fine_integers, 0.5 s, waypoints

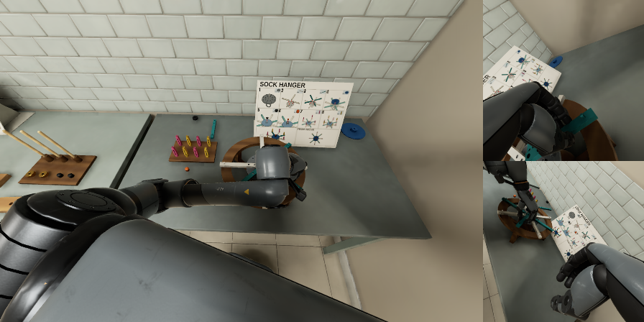R 422 -418 1157, 1 0 -100, 62 79 0, 23, tips 17 27 124, 25 66 125, 6 67 125, -13 40 67. L 432 -35 959, 4 -3 -100, -89 46 -5, 11, tips 17 -31 124, 25 -59 125, 6 -59 125, -13 -42 57. Base. Camera 118 25 1446, 55 20 -81, 35 -94 0
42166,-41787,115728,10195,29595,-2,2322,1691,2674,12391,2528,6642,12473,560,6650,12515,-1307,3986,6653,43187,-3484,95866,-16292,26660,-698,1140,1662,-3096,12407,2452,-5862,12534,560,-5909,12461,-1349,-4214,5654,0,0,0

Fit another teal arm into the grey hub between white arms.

42168,-41762,115737,10193,29595,-6,2346,1695,2653,12394,2519,6647,12471,560,6654,12514,-1316,3984,6663,43326,-3373,93213,-16303,26659,-676,0,1834,-4256,12090,2351,-5142,12306,560,-5422,12264,-1328,-4135,5709,2,0,3
